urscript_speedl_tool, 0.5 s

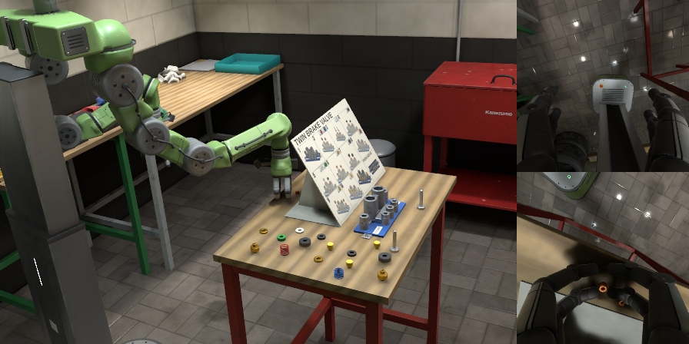R 10 875 1722, 0 100 0, 8 0 100, 10, tips 19 -13 131, 18 13 131, -18 13 131, -18 -14 131. L -418 755 1871, 0 100 0, 71 0 -71, 126, tips 18 74 147, 18 -74 147, -18 -74 147, -18 74 147. Base. Camera 882, -4 41 91, 100 9 0

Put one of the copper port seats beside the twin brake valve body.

speedl(in_tool([0.000, 0.000, 0.003, 0.00, 0.00, 0.00]), a=5) # right
rq_move(255) # right
set_thumb([0.000, 0.011, 0.000]) # right
set_index([0.000, -0.011, 0.000]) # right
set_middle([0.000, -0.001, 0.001]) # right
set_ring([0.000, 0.000, -0.001]) # right
speedl(in_tool([0.000, 0.000, 0.000, 0.00, 0.00, 0.00]), a=5) # left
rq_move(0) # left
set_thumb([0.000, 0.000, 0.000]) # left
set_index([0.000, 0.000, 0.000]) # left
set_middle([0.000, 0.000, 0.000]) # left
set_ring([0.000, 0.000, 0.000]) # left
set_base([0.000, 0.000, 0.000])
